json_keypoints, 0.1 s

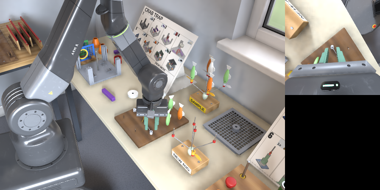R 452 8 823, 0 0 -100, -93 36 0, 25. Base. Camera 168 -626 1548, 28 72 -64, 93 -36 1
{"arm": {"points": [452.5, 8.2, 942.9, 473.5, -0.5, 822.9, 431.2, 16.0, 822.9]}, "base": [0.0, 0.0, 0.000]}

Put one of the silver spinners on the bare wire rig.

{"arm": {"points": [452.1, 7.9, 940.2, 473.2, -0.7, 820.2, 430.9, 15.8, 820.2]}, "base": [0.0, -0.1, 0.000]}
